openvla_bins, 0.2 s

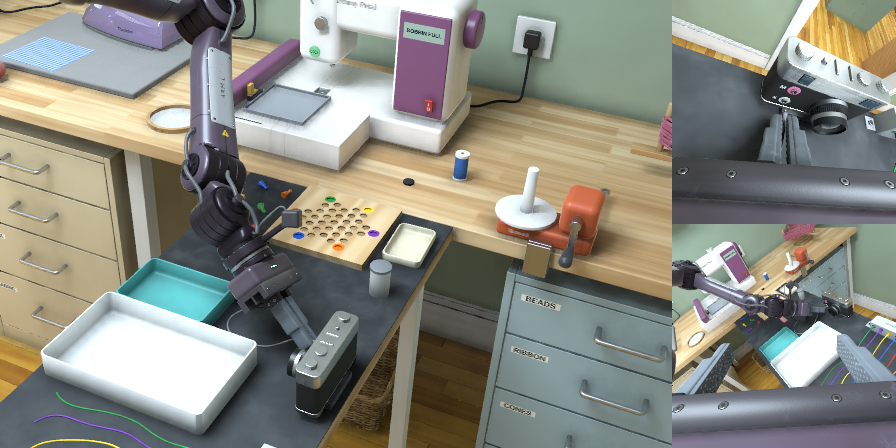R -408 -25 833, 69 2 72, 49 71 -50, 110. L -42 158 1163, 58 81 -10, -37 15 -92, 5. Camera 1579, 3 -83 -56

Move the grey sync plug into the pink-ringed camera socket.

128 128 128 128 128 128 255 127 122 125 128 128 128 0
